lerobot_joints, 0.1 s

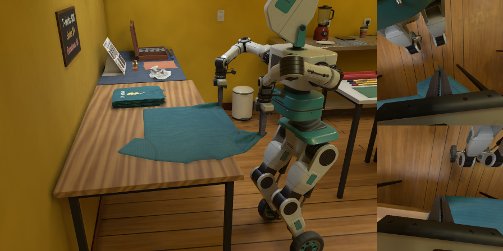R joints -25 94 14 129 -94 79 -131, 315 -373 32, 0 0 -100, 15 99 0, 4. L joints 112 23 -118 134 -88 63 -83, 274 86 35, 0 1 -100, 14 99 1, 5. Torso joints 329. Base. Camera 1031 1375 734, -25 -88 -41, -96 29 -2
{"right_j1.pos": -24.8, "right_j2.pos": 93.9, "right_j3.pos": 13.6, "right_j4.pos": 128.7, "right_j5.pos": -94.1, "right_j6.pos": 78.9, "right_j7.pos": -130.9, "right_grip.pos": 3, "left_j1.pos": 111.5, "left_j2.pos": 23.1, "left_j3.pos": -118.4, "left_j4.pos": 133.8, "left_j5.pos": -88.4, "left_j6.pos": 62.8, "left_j7.pos": -82.9, "left_grip.pos": 4, "t1.pos": 329.2, "forward.pos": 0.0, "left.pos": 0.0, "turn_left.pos": 0.0}

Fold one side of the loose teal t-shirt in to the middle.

{"right_j1.pos": -24.6, "right_j2.pos": 94.2, "right_j3.pos": 13.8, "right_j4.pos": 128.6, "right_j5.pos": -93.7, "right_j6.pos": 79.0, "right_j7.pos": -131.0, "right_grip.pos": 0, "left_j1.pos": 112.1, "left_j2.pos": 23.3, "left_j3.pos": -117.7, "left_j4.pos": 133.8, "left_j5.pos": -87.3, "left_j6.pos": 63.3, "left_j7.pos": -83.4, "left_grip.pos": 5, "t1.pos": 329.2, "forward.pos": -0.2, "left.pos": 0.0, "turn_left.pos": 0.0}
